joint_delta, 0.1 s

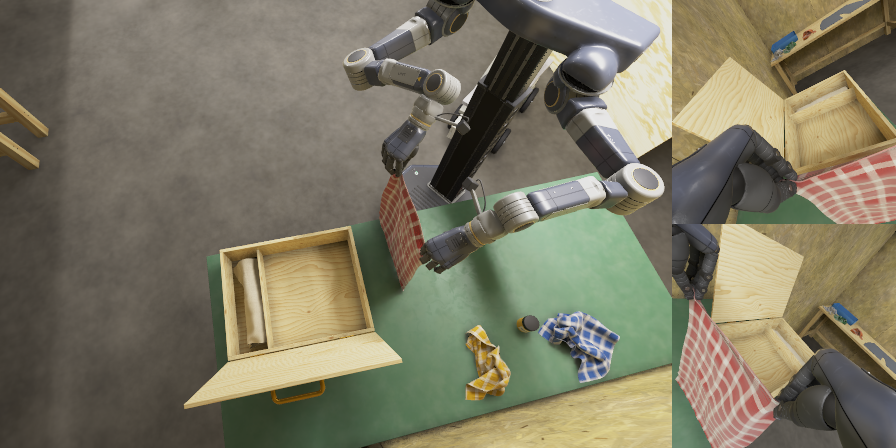R joints 9 79 -64 97 35 -101 72, 523 28 1204, 15 10 -98, 99 -4 15, 0, tips 12 42 126, 18 50 125, 3 49 125, -13 47 122, -28 49 109. L joints 51 94 -82 75 92 -53 9, 641 235 1194, 10 -14 -98, -94 30 -14, 0, tips 15 -40 125, 22 -51 126, 4 -47 125, -12 -47 121, -28 -49 110. Torso joints 699. Base. Camera 999 284 2060, -27 -28 -92, -73 69 0

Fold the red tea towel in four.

R486486483532484480529500t506528489i502486495m501493497r500500500 L550489488554489523510500t503477490i498514494m501506497r500500500l500500500 T499 B500500500
